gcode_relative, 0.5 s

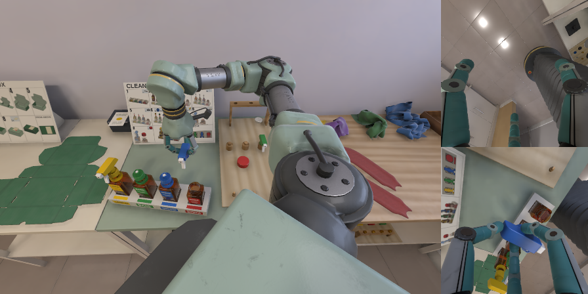R 404 -294 230, 2 -4 -100, -53 85 -5, 30, tips 0 -30 146, 19 10 146, -16 9 146. L 304 429 349, -1 0 -100, 50 -87 0, 142, tips 0 82 147, 71 -41 147, -71 -41 147. Base. Head -52 47. Camera 73 -62 657, 41 -53 -74, -79 -61 0

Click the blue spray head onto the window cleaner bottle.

T1 G91 G1 X11.5 Y60.7 Z-11.3 A-0.4 B0.0 C-1.8 S15.0
T1 M100 (index) -0.8 1.0 0.1
T1 M100 (middle) 0.8 1.4 0.6
T2 G91 G1 X0.1 Y1.1 Z-0.5
